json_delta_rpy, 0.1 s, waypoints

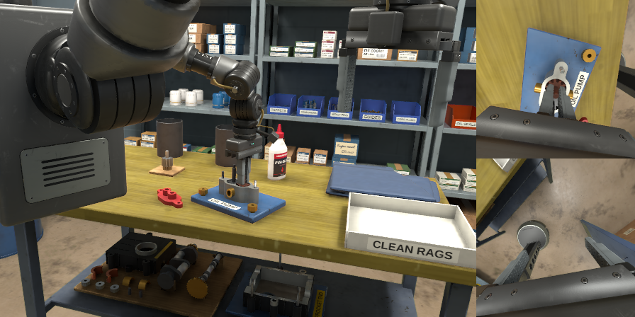R 329 -481 1348, 0 0 -100, 0 -100 0, 110. L 615 39 1052, 0 0 -100, -99 -12 0, 10. Camera -160 -701 1422, 68 67 -28, 71 -71 3

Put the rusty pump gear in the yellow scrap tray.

{"right": {"position": {"x": 0.3, "y": 0.5, "z": 0.3}}, "left": {"position": {"x": 0.3, "y": -0.7, "z": 71.7}, "rotation": {"roll": -0.1, "pitch": -0.1, "yaw": -0.8}, "grip": 0.00}}
